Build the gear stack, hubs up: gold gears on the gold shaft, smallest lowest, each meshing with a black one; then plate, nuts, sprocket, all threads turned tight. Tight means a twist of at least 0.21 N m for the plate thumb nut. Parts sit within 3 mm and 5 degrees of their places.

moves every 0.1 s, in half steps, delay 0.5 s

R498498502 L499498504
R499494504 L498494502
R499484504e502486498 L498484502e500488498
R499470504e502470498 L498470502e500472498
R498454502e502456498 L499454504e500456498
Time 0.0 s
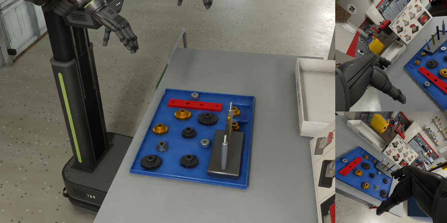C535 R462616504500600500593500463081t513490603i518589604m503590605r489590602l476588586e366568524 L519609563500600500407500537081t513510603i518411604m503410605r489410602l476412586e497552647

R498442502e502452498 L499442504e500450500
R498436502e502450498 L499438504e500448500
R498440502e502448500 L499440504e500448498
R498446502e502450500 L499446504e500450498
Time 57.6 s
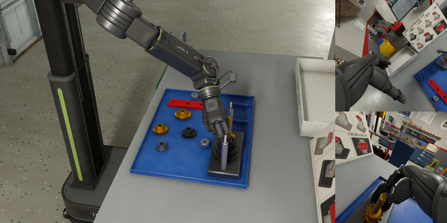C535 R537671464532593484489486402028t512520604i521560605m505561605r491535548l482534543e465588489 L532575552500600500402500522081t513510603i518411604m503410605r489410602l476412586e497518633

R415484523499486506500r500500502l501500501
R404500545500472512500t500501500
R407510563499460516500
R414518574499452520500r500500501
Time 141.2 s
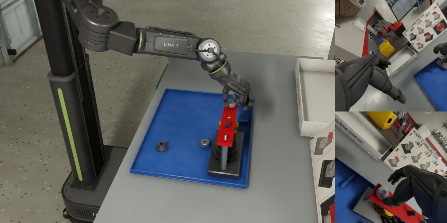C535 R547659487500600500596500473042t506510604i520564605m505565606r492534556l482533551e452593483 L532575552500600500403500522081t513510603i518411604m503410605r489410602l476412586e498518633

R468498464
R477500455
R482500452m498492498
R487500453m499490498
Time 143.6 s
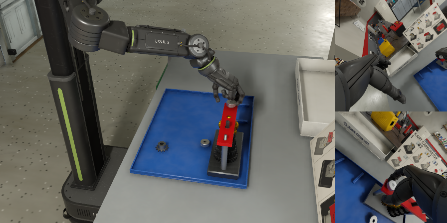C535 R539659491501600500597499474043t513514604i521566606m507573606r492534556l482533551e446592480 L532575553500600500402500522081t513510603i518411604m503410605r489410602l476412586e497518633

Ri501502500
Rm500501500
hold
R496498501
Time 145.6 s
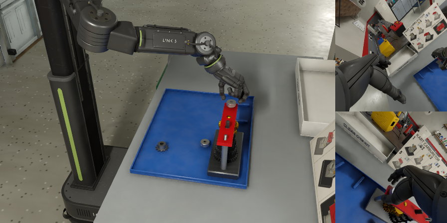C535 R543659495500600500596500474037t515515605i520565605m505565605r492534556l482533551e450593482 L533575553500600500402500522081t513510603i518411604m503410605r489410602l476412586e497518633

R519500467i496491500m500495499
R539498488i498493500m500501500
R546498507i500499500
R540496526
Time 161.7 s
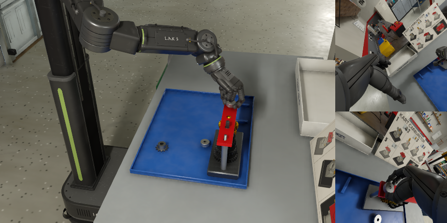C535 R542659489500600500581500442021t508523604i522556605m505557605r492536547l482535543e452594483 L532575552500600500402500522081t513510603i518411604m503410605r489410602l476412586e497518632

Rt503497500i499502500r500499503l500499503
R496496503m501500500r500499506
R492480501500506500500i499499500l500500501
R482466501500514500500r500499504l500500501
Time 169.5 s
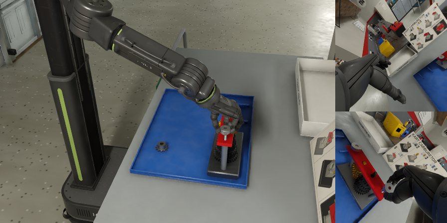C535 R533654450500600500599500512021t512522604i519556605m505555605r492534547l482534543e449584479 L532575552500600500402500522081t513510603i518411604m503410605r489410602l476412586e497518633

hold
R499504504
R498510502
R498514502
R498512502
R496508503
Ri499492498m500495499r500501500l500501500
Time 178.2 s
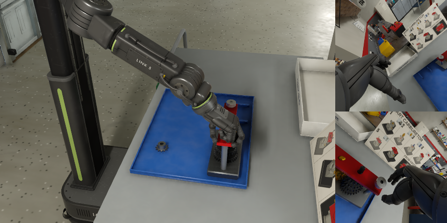C535 R533658444500600500596500474037t513514605i520563605m505564605r492534556l482533550e449582479 L532575552500600500403500522081t513510603i518411604m503410605r489410602l476412586e497518633

R512496510
R523496521
R526496534
R519498546
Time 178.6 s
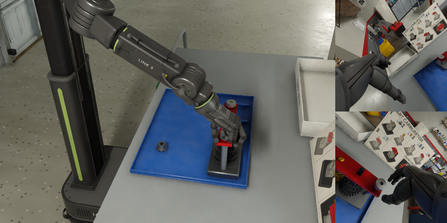C535 R533658444500600500596500474038t513514605i520564605m505564606r492534556l482533550e450583479 L532575552500600500402500522081t513510603i518411604m503410605r489410602l476412586e497518633

R510498551
R502496554
R481496547t509507500e482472489
R457496533t506508500e465468481
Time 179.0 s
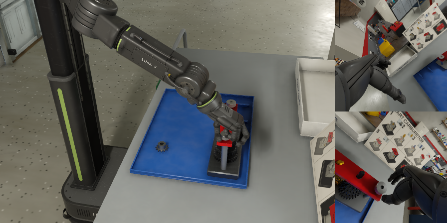C535 R536658445500600500596500473038t513514605i520564605m505564606r492534556l482533550e452583480 L532575552500600500402500522081t513510603i518411604m503410605r489410602l476412586e498518633

R449498508t501502500
R455498487t499500500
R467498469
R475500459t499499500
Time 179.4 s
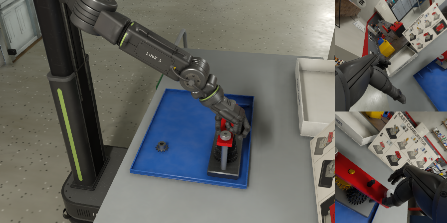C535 R538658453500600500596500474041t511511605i520564605m505564606r492534556l482533550e452580480 L532575552500600500403500522081t513510603i518411604m503410605r489410602l476412586e498518633

R481500456m499491498
R485500456m499490498
R507500465i498491500
R529498479i498491499m500500501
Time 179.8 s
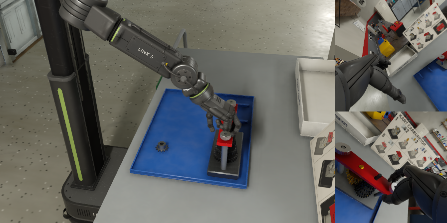C535 R531658454501600500597499474040t514515605i520564605m506570606r492534556l482533550e446576477 L532575552500600500402500522081t513510603i518411604m503410605r489410602l476412586e497518633

R544498499i500497500m500502501
R545498517i500501500
R534498533
R519498546
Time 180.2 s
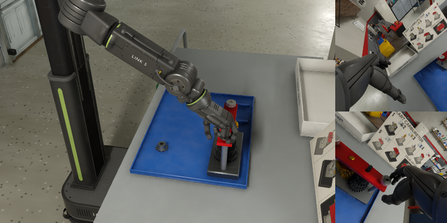C535 R529658446500600500596500474039t513514605i520568606m505563605r492534556l482533550e445579477 L532575552500600500402500522081t513510603i518411604m503410605r489410602l476412586e497518633

R508496551e506478499
R502496552t507504500e500476498
R481496545t509508500e480474489
R457498533t506508500e456478480
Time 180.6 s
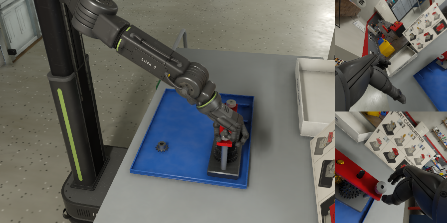C535 R536659445500600500596500474037t513514605i520563605m505564606r492534556l482533550e452583480 L532575552500600500402500522081t513510603i518411604m503410605r489410602l476412586e498518633

R449498510t501502500
R455496487t499499500
R469496468t498498500
R475498457
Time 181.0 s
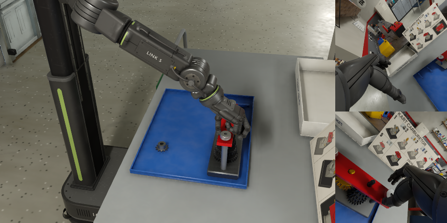C535 R537659453500600500596500474040t511512604i520564605m505564606r492534556l482533550e453579480 L531575552500600500403500522081t513510603i518411604m503410605r489410602l476412586e497518633

R481500454m499491498
R485500456m499490498
R507498467i498491500m500495499
R531498479i499491499m500501500
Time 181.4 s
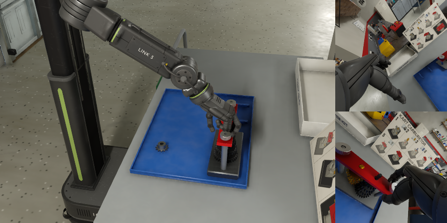C535 R531658454501600500597499474040t514515604i520564605m506570606r492534556l482533550e446576477 L532575552500600500402500522081t513510603i518411604m503410605r489410602l476412586e497518633

R545498501i500498499
R545498517i500501500
R534498533
R519496544
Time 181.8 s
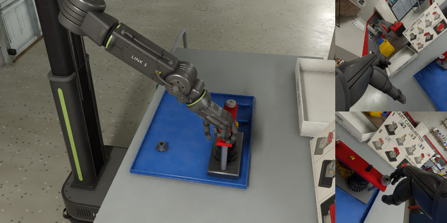C535 R529659446500600500596500474039t513514604i520568606m505563605r492534556l482533550e444579477 L532575552500600500402500522081t513510603i518411604m503410605r489410602l476412586e497518633

R508496551
R502496554t507504500e502474498
R481496547t509508500e484468490
R457496533t506507500e462476480
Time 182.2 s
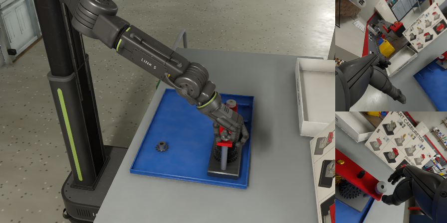C535 R536659446500600500596500474038t513514604i520564605m505564605r492534556l482533550e452583480 L532575552500600500402500522081t513510603i518411604m503410605r489410602l476412586e498518633

R449498508t501502500e452494479
R455498485t499499500e459508486
R467498469e481510495
R475498459
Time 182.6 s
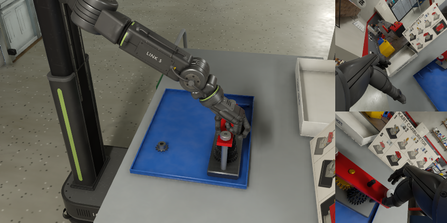C535 R538659453500600500596500474040t511512604i520564605m505565605r492534556l482533550e453580480 L531575552500600500403500522081t513510603i518411604m503410605r489410602l476412586e497518633

R481500456m499491499
R487500455m499490499
R507498465i498491500
R527498478i498491499m500499500
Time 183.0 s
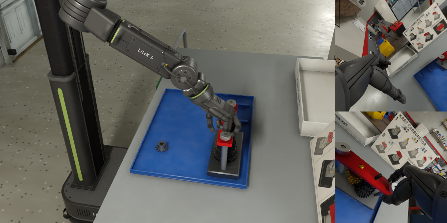C535 R531658454501600500597499474040t514515604i520564605m506570606r492534556l482533550e446577477 L532575552500600500402500522081t513510603i518411604m503410605r489410602l476412586e497518633

R529498493i500498499m500502500
R518498501i500501500
hold
hold
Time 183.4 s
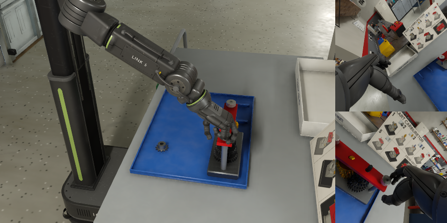C535 R529659446500600500596500474039t513514604i520568605m505563605r492534556l482533550e445579477 L532575552500600500402500522081t513510603i518411604m503410605r489410602l476412586e498518633

hold
hold
hold
R514498510
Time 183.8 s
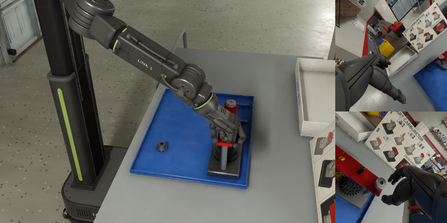C535 R533659444500600500596500474038t513514604i520564605m505564605r492534556l482533550e450583479 L532575552500600500402500522081t513510603i518411604m503410605r489410602l476412586e498518633

R525498520
R526498534
R519498546
R510496551
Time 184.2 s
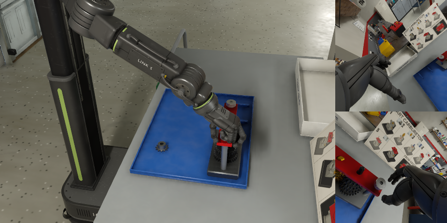C535 R533659444500600500596500473038t513514604i520564605m505565605r492534556l482533550e450583479 L532575552500600500402500522081t513510603i518411604m503410605r489410602l476412586e497518633

R502496554t506504501
R481496547t508508501e482470489
R457498535t505508500e460474480
R449498510502500500500t501502500e455488481
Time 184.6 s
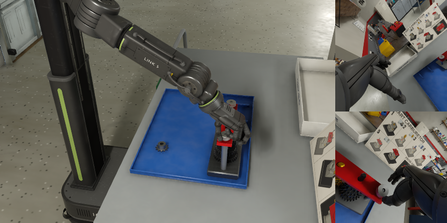C535 R537659447500600500596500473040t509512604i520564605m505565605r492534556l482533550e453583481 L532575552500600500402500522081t513510603i518411604m503410605r489410602l476412586e498518633

R455498485t499499500e466504487
R468498466e481514495
R475500457
R481500456m499491499
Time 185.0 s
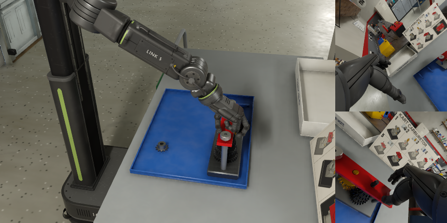C535 R536659455500600499596500474038t513514605i520564605m505565605r492534556l482533550e452579480 L532575552500600500402500522081t513510603i518411604m503410605r489410602l476412586e498518633

R485500458m499491499
R507498465i498491500
R531496479i499491499m500500501
R544496499i500498500m500502500
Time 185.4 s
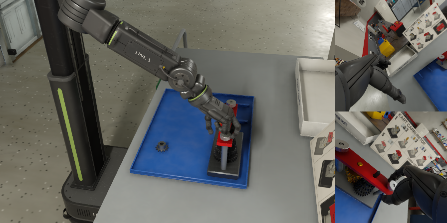C535 R530659452501600500597499474043t513514605i520567605m506572606r492534556l482533550e445578477 L532575552500600500402500522081t513510603i518411604m503410605r489410602l476412586e497518633

R543498518i500501500
R532500534
R519498544
R510496549
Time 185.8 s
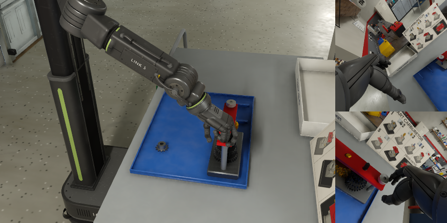C535 R530659444500600501596500474037t513514605i520564605m505563605r492534556l482533550e445581477 L532575552500600500403500522081t513510603i518411604m503410605r489410602l476412586e497518633

R502496552t507504500e502474498
R481496547t509507500
R459496535t507508500
R449498510t501502500
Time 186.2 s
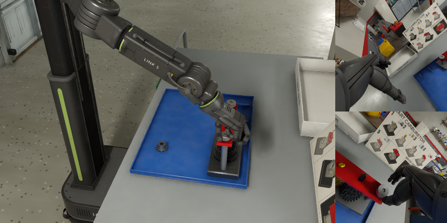C535 R537659447500600500596500474040t508512604i520564605m505565605r492534556l482533550e453584481 L532575552500600500402500522081t513510603i518411604m503410605r489410602l476412586e498518633

R455498487t499500500
R467498469t498499500
R475498457m500497500
R481500456m499491499
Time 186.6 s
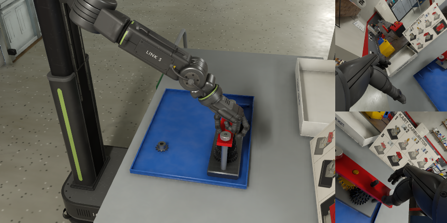C535 R536659455500600500596500474038t513514604i520564605m505565605r492534556l482533550e452579480 L532575552500600500402500522081t513510603i518411604m503410605r489410602l476412586e497518633

R487500455m499490499
R507498465i498491499
R529498479i499492499m500500501
R545498501i500498500m500502500
